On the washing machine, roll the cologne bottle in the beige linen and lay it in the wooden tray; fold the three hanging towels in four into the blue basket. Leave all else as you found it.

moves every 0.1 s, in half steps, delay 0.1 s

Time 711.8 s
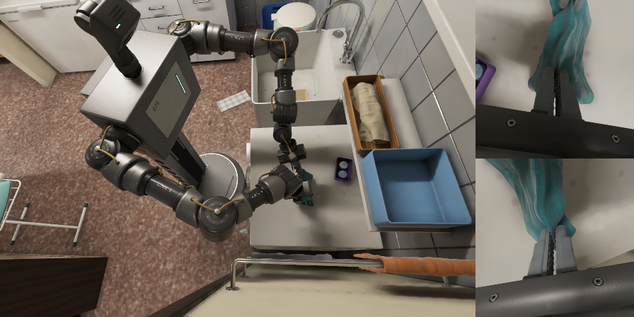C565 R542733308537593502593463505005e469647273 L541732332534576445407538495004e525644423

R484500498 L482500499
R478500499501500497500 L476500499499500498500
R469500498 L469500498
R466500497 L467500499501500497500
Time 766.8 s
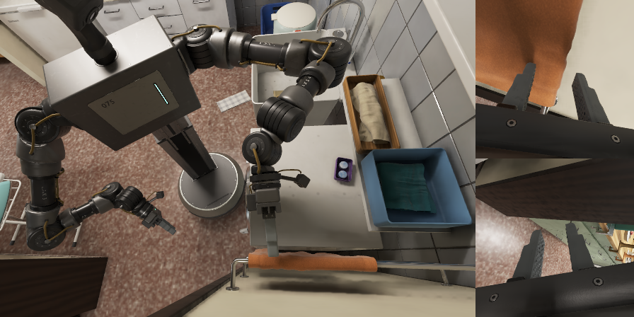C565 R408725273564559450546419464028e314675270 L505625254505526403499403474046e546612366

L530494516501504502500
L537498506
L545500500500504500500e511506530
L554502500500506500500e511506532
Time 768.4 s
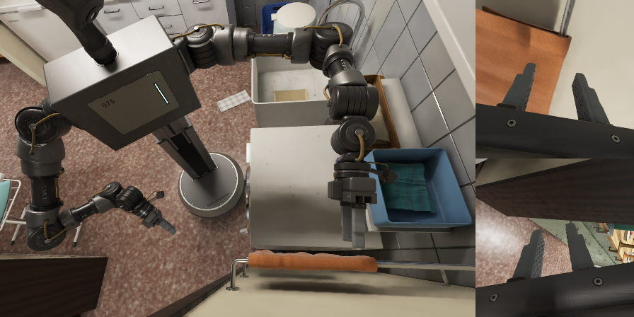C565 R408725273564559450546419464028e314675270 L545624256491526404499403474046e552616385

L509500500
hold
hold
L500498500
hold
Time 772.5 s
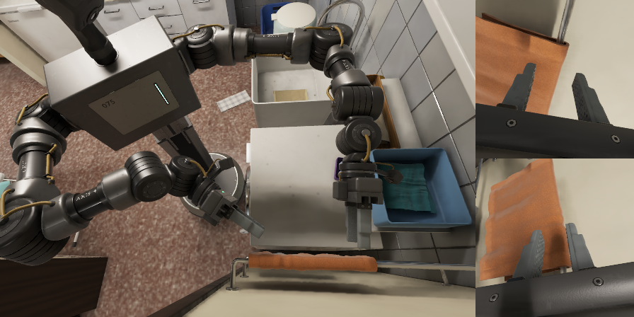C565 R499623262581515444500403474028e391595262 L547624256490526404499403474046e552616385

R500500496500500500506
R503502492500500500512 L497500499
R506504486 L496500497
R508504480500500500513 L495500494
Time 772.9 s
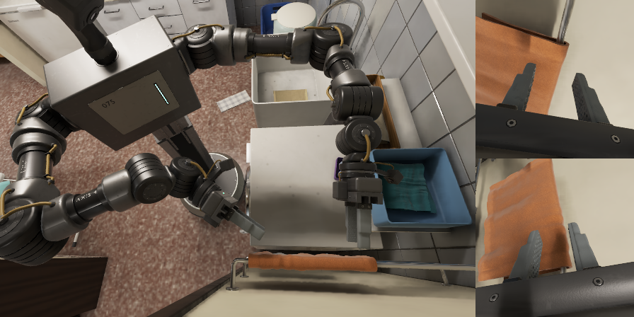C565 R500623261581515444499403474040e390595262 L546624256490526404499403474046e552616385

R507504479 L497500490
R506506477 L498502487
R505506478 L499504485
R504506476 L497506481
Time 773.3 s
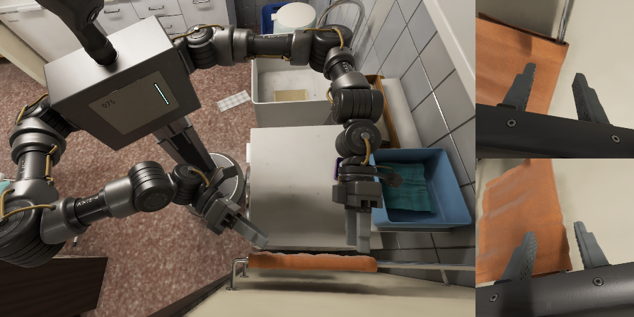C565 R501624257581515443499403474046e390595261 L546625254490526404499403474046e551616383

R502506477 L498506479e496492482
R502508472 L499506476e495492480
R502506472e495494498 L500504478e495498480
R501508475500500500497 L499506480
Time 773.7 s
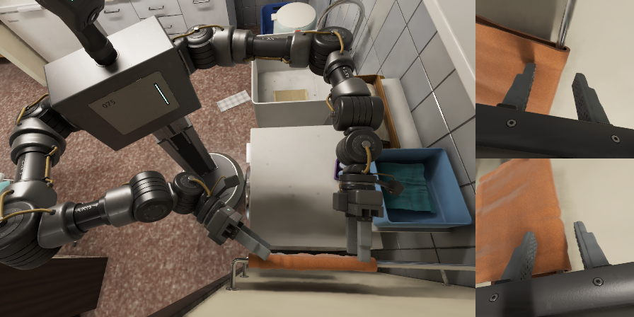C565 R502626252581515443499403474046e388595260 L546626250490526404499403474046e551616380

R502502481 L499502485
R501506488 L500504491
hold
L499500498
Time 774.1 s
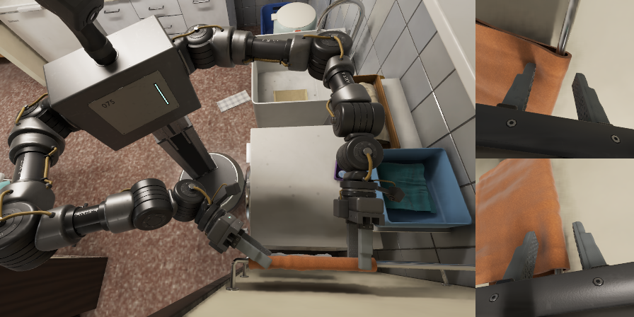C565 R502626249581515443499403474043e388594260 L546626247490526404499403474046e550616377

R497500499
hold
hold
hold
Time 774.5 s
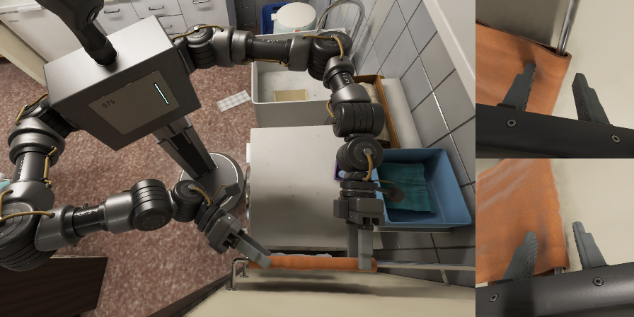C565 R502626249581515443499403474043e387594260 L546627247490526404499403474046e550616376

hold
R500500500500500500497 L498500501500500500497
hold
hold
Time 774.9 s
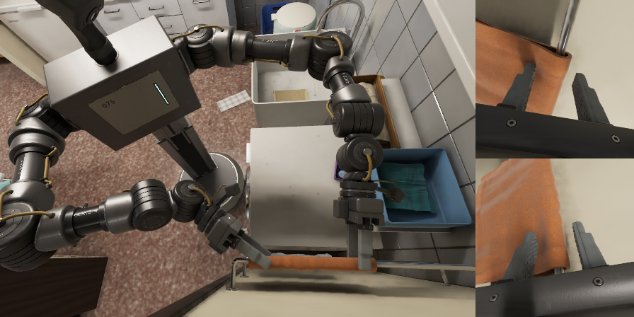C565 R502626249581515443499403474043e387594260 L546627247490526404499403474046e550616376

R498500501500500500497 L500498500500500500497
hold
R500498500500500500497 L500498500500500500497
R500498500
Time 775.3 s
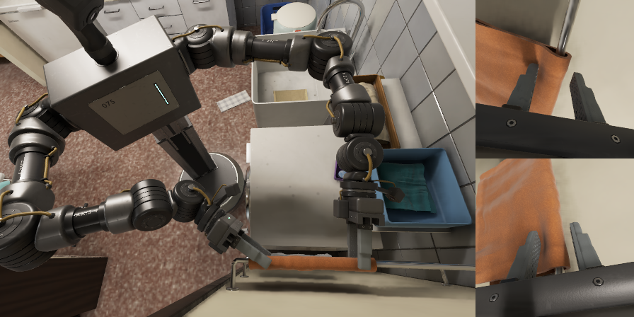C565 R502627249581515443499403474034e387595260 L546626247490526404499403474037e550616376

R500500500500500500497 L498500501500500500497
hold
R498500501500500500497 L500500500500500500497
hold
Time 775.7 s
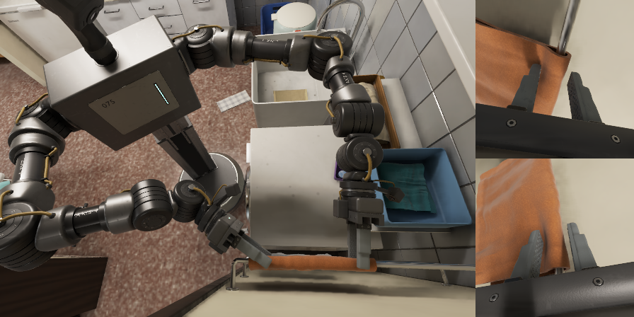C565 R502627249581515443499403474028e387595260 L546627247490526404499403474031e550616376

R500498500500500500497 L500500500500500500497
hold
R500500500500500500497 L498500501500500500497
R498500501
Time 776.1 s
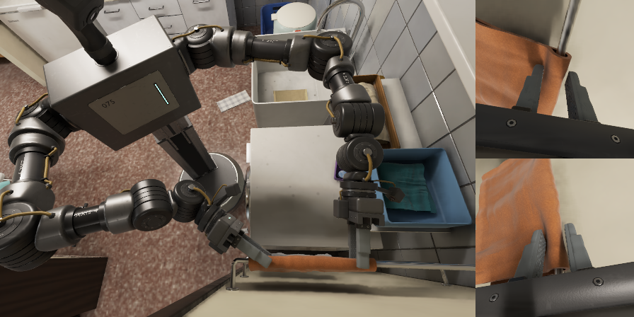C565 R502626249581515443499403474022e387595260 L546627247490526404499403474025e550616376

R498500501500500500497 L498498501500500500497
hold
R500498500500500500497 L499498498500500500497
hold
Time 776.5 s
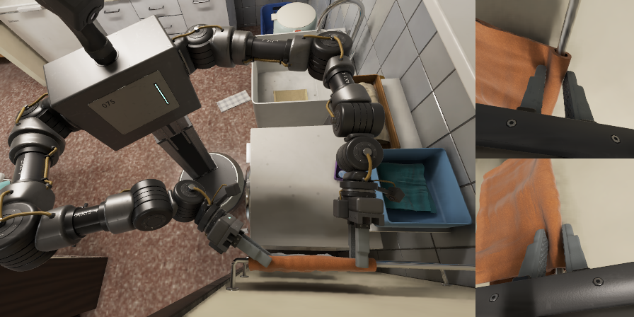C565 R502627249581515444500404474017e387595260 L546627247490526404499403474019e550616376

R498498501500500500497 L500500500500500500497
hold
L498498501500500500497
hold
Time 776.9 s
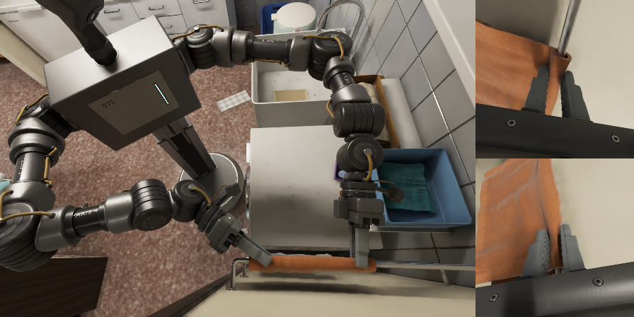C565 R502627249581515444500404474015e387595260 L546627247490526404499403474015e550616376

hold
hold
hold
hold
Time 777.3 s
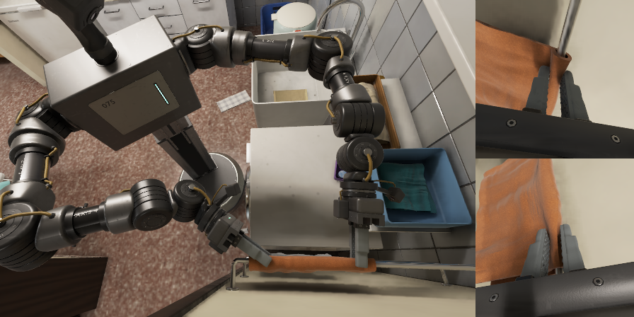C565 R502627249581515444500404474015e387595260 L546627247490526404500404474015e550616376

hold
R497496499
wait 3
R496496502 L496496502
L497496504
R497496504 L498496505
R496494506 L497496508
R496494511 L496494511
R497492513 L497494513
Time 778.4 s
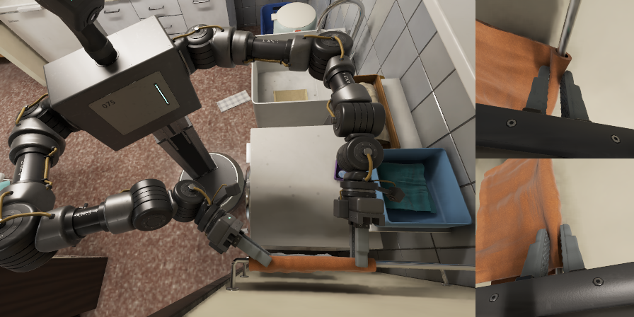C565 R502627249581516444500404473015e387595260 L546627247490526404500404474015e550616377

R496492515 L498494514
R498492514 L498494514
R498492514 L499494516
R498492514497500499497 L498494514
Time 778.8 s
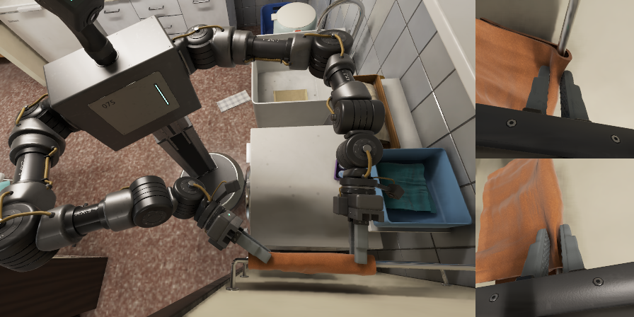C565 R502626251581516444500404473015e388595260 L546626249490526404500404474014e550616378

R496496511497500499496 L499496512500500500497
R498500510 L497498508500500500496
R500500509500500500497 L499498507500500500508
R501498511 L500498509500500500497
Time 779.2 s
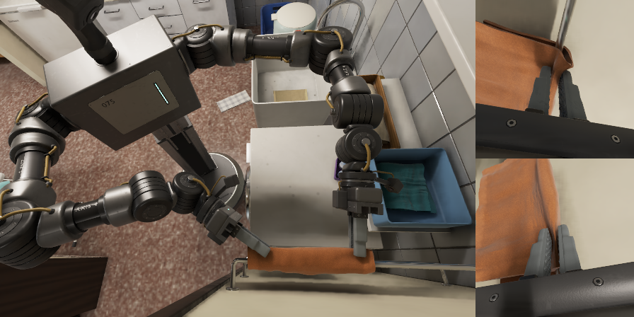C565 R502625253581514443499403475010e388594260 L546625252490526404500403474011e551616381

R500498509 L501498511
R500498509 L500498509
L498498505
R499500503
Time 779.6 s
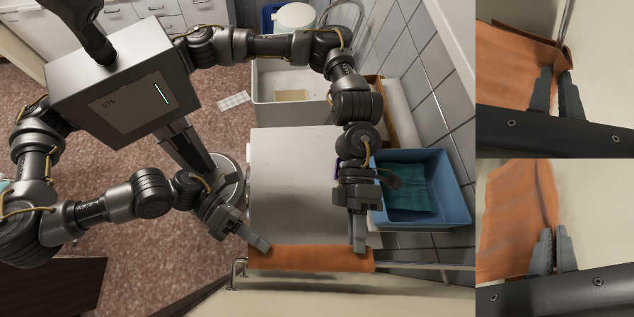C565 R502625255581515443500403474006e389595261 L546625253490526404500403474010e551616382

hold
L500500500
hold
hold
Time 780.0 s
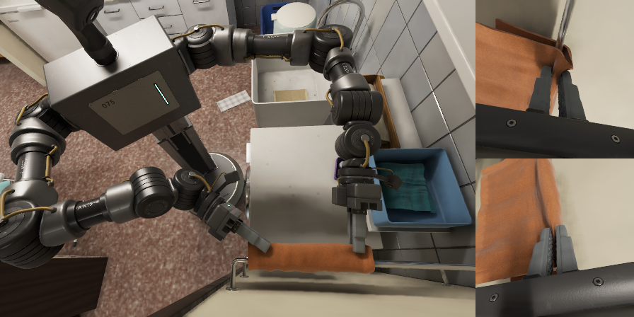C565 R502625255581515444500403474006e389595261 L546625253490526404500403474010e551616383

hold
hold
L500500500
hold
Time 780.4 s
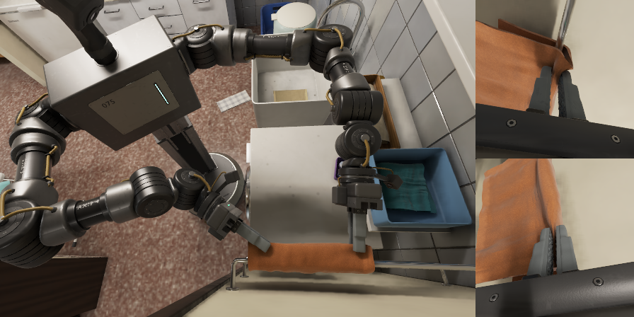C565 R502625255581515443500403474006e389595261 L546625254490526404500403474010e551616383

hold
hold
hold
hold
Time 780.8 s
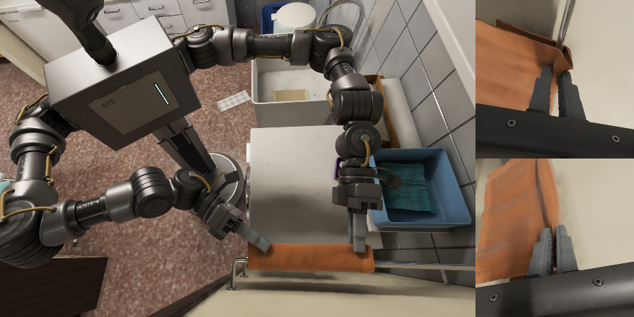C565 R502625255581515443500403474006e389595261 L546625254490526404500403474010e551616383

hold
hold
hold
hold
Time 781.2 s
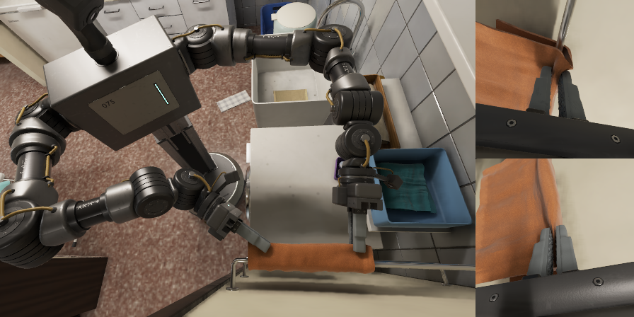C565 R502625255581515443500403474006e389595261 L546625253490526404500403474010e551616383

hold
hold
hold
hold
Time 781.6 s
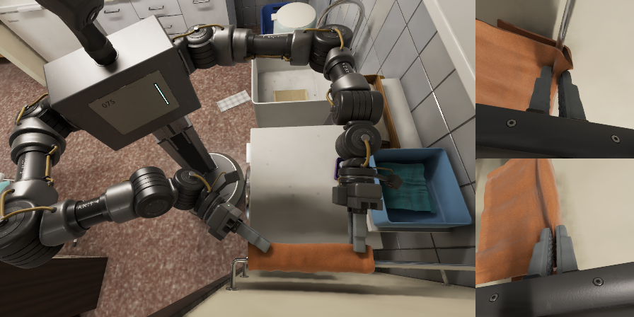C565 R502625255581515443500403474006e389595261 L546625254490526404500403474010e551616383

R499494503502500499497 L499494503
R498486505e502490504 L501488506
R498476510503500501500 L501478511502500499500
R498468514503500501507 L498470514504500500500
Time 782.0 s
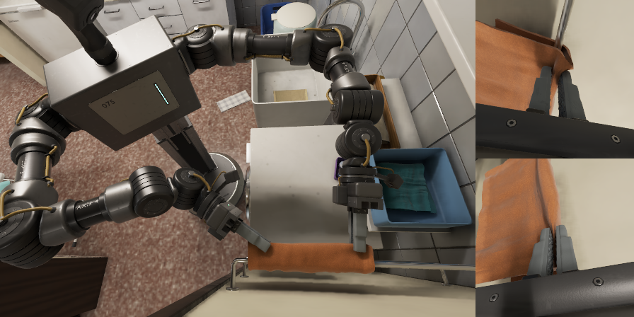C565 R502624255581515444499404474005e389594261 L546624254490526404500403474010e551616383

R500462518504500500500 L498460519504500500500
R501456520504500500500 L498456519504500500500
R498454519506500499500 L501454520504500500500
R498454519 L500454518506500499500
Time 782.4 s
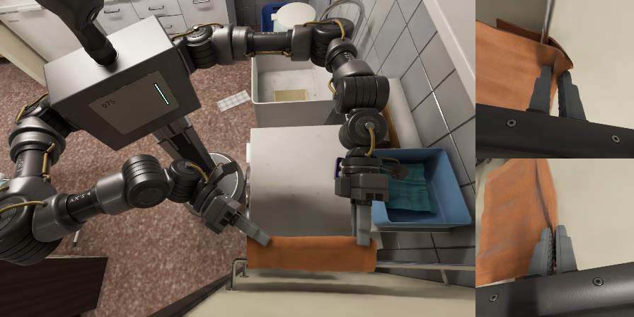C565 R502617258581516444500404471005e390592262 L546617257490528405500404471010e551611384

R500456518504500500500e508472516 L500454518
R501454520505502502500 L498454519504500500500
R499448521507502501500 L501450520504500500500
R499446521506500499500 L499446521507500501500
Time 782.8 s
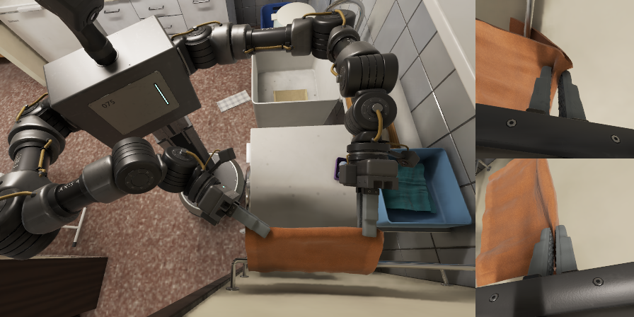C565 R502608262581518445500405468005e391587265 L546609260490531406499405468010e551606386

R499448521506500499500 L499446521e493456504
R499450521504500500500 L499450521506500499500
R498456523504500500500 L500458522506500499500
R499464525504500500500 L500464527506500499500
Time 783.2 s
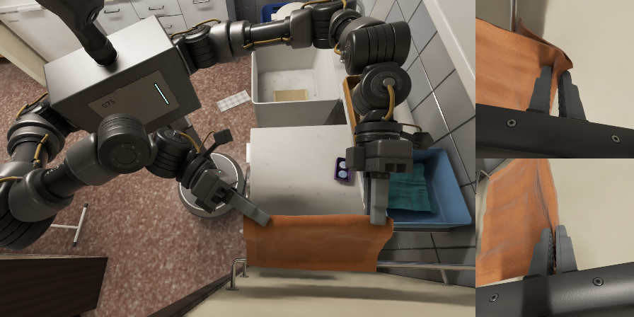C565 R502598266581520445500406465005e393581269 L546599264490535407500406465010e550599386

R502476530504500500500 L502474530
R503480532504500500500 L503480534504498500500
R504484536504500500500 L503486538
R505486538504498500500 L503486543504496500500
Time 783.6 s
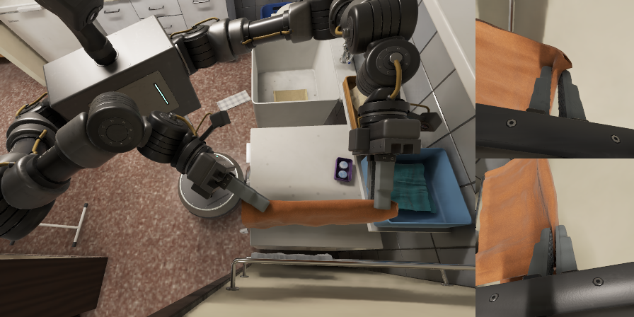C565 R502593271581522446500407462005e395577272 L546593270490538408499408462010e549595389

R504488540504498500500 L504488545504496500500
R503490538504496500500 L505490547504496500500
R502492537505496502500e510482520 L503492543504496500500
R503498532 L502498541504494500500
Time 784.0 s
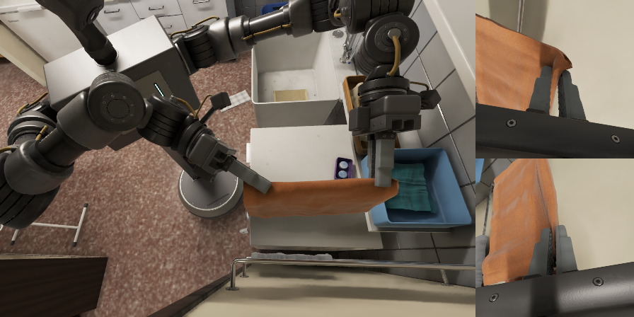C565 R503590279582523448500409459005e398575276 L547591278492541409501409459010e550594395

R503506528504496503500 L501506538504494500500
R503516523505496502500 L501514538504494500500
R502528521505496502500 L502528535504494500500
R502540521505494502500 L501540533504492500500
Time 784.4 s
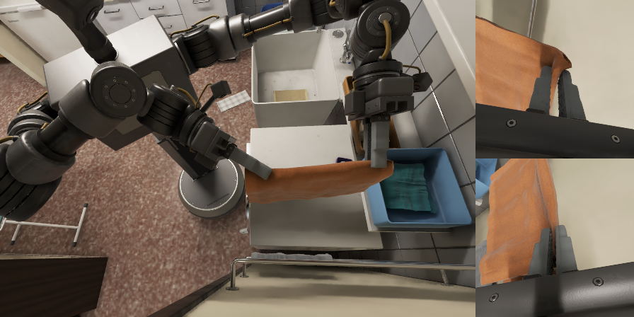C565 R504591284583526451503410457005e400574279 L548592286496543410502410457010e550594401

R502552521505494502500 L501554533505492502500
R501562520505494502500 L501560533505490502500
R502568517505494502500 L500568531507492501500
R501570515505492502500 L500570527506492499500
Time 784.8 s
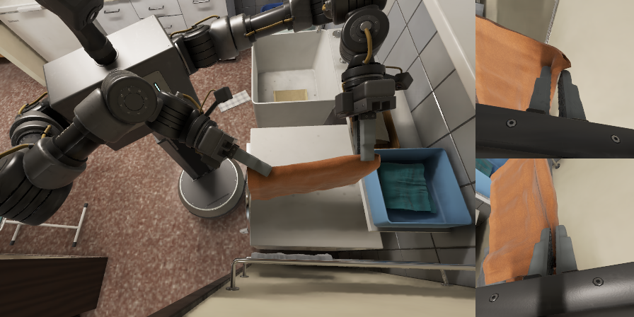C565 R504600289584528454505411454005e402579277 L548601293501546411505411454010e551599408

R501570511505492502500 L500570522506492499500
R501568506505492502500e501542479 L500568518505490502500
R504568503506494504500e499542480 L501568515505492502500
R505568502506494504500e497544479 L504568513505492502500
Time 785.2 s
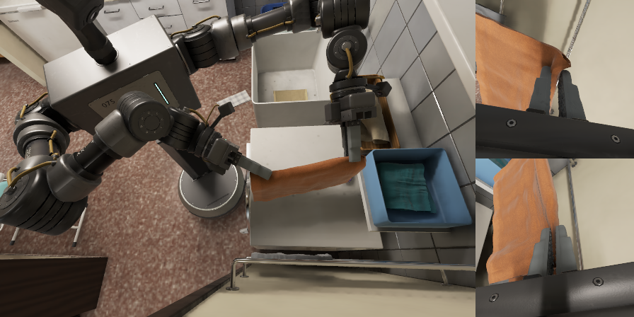C565 R505614291586531459508413451005e403587273 L548614297506549413508413451010e552605413

R507572501506494504500e499550480 L506572513507492501500
R510574497505492502500e495556476 L508574512507490501500
R512576496505492502500e496558478 L507576510505490502500
R511578495505492502500e494556478 L508578507505490502500
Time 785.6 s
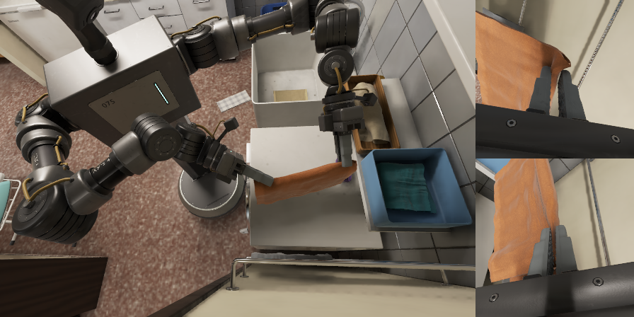C565 R506627291587534464512415449005e402596269 L550628300511553416512415448010e552609416

R513580494506494504500e492554484 L509582509505492502500
R513580494506494504500e493552486 L512582510505492502500
R515582495506494504500e495552489 L512582510505492502500
R515582495504492504500e497548490 L511580508507492501500
